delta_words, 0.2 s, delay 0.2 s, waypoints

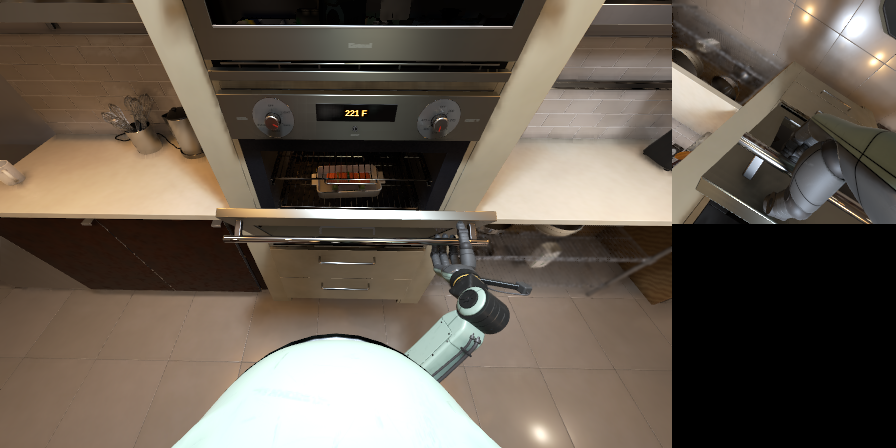R 331 560 426, 13 -17 98, 1 99 17, 50, tips 20 14 150, 27 84 150, 5 84 150, -17 84 145. Base. Head 0 50. Camera 1724, 0 77 64, 100 0 0

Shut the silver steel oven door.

R up 50 away 80 tipaway 1 tipright 1 open 2t497499500i500499500m500500500r500500500 B500500500 E501500
